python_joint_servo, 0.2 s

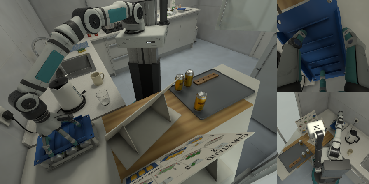R joints 16 76 42 0 62 14, 761 -205 122, 0 0 -100, 86 -51 0, 147, tips 0 -81 150, 84 -27 147, 53 71 147, -43 60 150, -87 -28 146. Torso joints 871. Camera 942 301 637, -69 -28 -67, -26 96 -13
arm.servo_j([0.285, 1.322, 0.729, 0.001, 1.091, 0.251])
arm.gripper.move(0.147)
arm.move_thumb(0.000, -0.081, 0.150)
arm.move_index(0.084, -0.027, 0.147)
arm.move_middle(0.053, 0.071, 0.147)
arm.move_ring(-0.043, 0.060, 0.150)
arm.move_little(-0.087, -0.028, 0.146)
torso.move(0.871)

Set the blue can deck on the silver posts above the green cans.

arm.servo_j([0.284, 1.333, 0.727, 0.000, 1.081, 0.252])
arm.gripper.move(0.132)
arm.move_index(0.077, -0.025, 0.149)
arm.move_middle(0.048, 0.065, 0.150)
arm.move_ring(-0.044, 0.060, 0.150)
arm.move_little(-0.076, -0.024, 0.151)
